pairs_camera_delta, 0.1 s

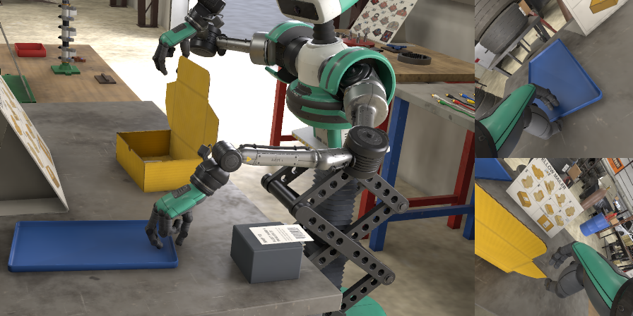R -188 -254 1957, -14 88 45, -90 7 -43, 28, tips 15 26 124, 23 68 125, 6 69 125, -10 40 66, -21 40 59. L -145 175 1459, -10 94 34, 94 -2 33, 29, tips 15 -27 124, 24 -71 126, 6 -70 126, -10 -40 66, -22 -39 60. Base. Camera 688, 9 -94 -34

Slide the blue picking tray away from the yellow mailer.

R: position x=-1 y=+1 z=-1 rotation rx=+0.1 ry=+0.0 rz=+0.0 grip=-1 thumb thumb_x=+0 thumb_y=+0 thumb_z=+0 index index_x=+0 index_y=+0 index_z=+0 middle middle_x=+0 middle_y=+0 middle_z=+0 ring ring_x=+0 ring_y=+0 ring_z=+0 little little_x=-1 little_y=+0 little_z=-1 | L: position x=+0 y=+6 z=+3 rotation rx=+0.3 ry=+0.5 rz=-0.7 grip=-3 thumb thumb_x=+0 thumb_y=+0 thumb_z=+0 index index_x=+0 index_y=+3 index_z=+0 middle middle_x=+0 middle_y=+4 middle_z=+0 ring ring_x=+0 ring_y=+0 ring_z=+0 little little_x=+0 little_y=+0 little_z=+0 | base forward=+0 left=+0 turn_left=+0.0
